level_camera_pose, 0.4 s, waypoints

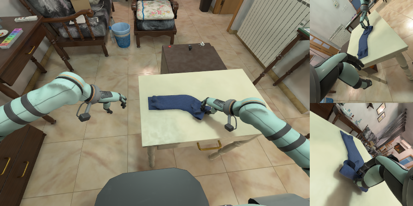R 240 525 313, -13 98 16, -62 -21 76, 8, tips 13 24 105, 18 46 106, 3 45 106. L -150 458 276, 0 100 0, -84 0 -54, 40, tips 12 -13 105, 18 -66 106, 3 -66 105. Base. Head -6 49. Camera 1355, 1 83 55, 100 -1 0
R560631328487598516438479576008t500500500i500500500m500500500 L462614319500600500416500446040t500500500i500500500m500500500 B500500500 E500500

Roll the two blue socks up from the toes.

R555626335521595476438532572000t500505500i499492499m501495500
